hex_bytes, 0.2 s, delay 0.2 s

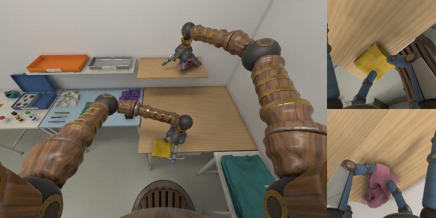R 140 544 849, -1 96 28, -3 -28 96, 52, tips 0 -36 179, 145 0 158, 0 36 179, -146 0 158. L 61 843 347, -21 98 0, 98 21 -2, 43, tips 0 32 179, 146 0 157, 0 -31 179, -146 0 157. Base. Head 0 52. Camera 1729, 0 79 61, 100 0 0

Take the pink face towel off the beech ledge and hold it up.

80080480B800800800BC6800800800800800800800800800800800800800800800800800800C70800800800800800800800800800800800800800800800800800
